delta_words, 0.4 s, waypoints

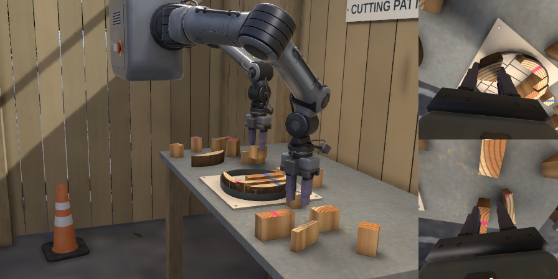R 248 415 1153, 0 100 0, 66 0 -75, 38. L 192 397 1697, -1 100 0, 67 0 -75, 42. Base. Camera 520, 0 21 98, 100 -1 0

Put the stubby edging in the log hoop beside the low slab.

R right 10 down 4 near 69 ccw 5 L right 41 down 7 near 50 cw 22 close 8 B500500500
